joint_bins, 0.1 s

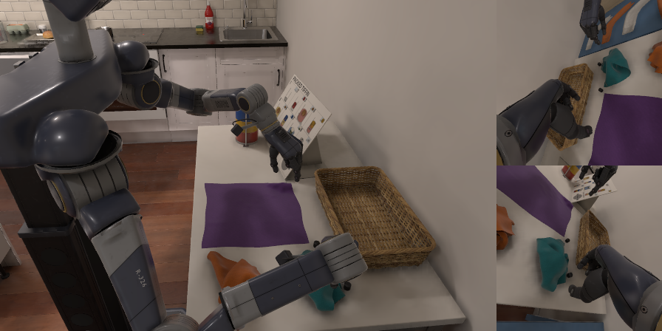R joints 50 53 -65 79 81 -74 -66, 546 -188 967, 20 5 -98, 22 97 9, 24, tips 15 19 124, 15 74 125, 7 44 74, -10 41 66, -21 39 60. L joints 52 63 -78 110 57 -69 2, 487 118 1035, 14 6 -99, -68 73 -5, 41, tips 15 -7 125, 15 -83 126, 6 -44 74, -10 -40 66, -21 -39 59. Torso joints 651. Base. Camera 308 -686 1604, 7 83 -55, 100 -8 0

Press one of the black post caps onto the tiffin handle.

124 129 128 123 128 130 122 65 128 128 128 128 128 128 128 128 128 128 128 128 128 128 128 121 128 126 122 127 132 121 87 128 127 128 128 128 128 128 128 128 128 128 128 128 128 128 128 128 128 128
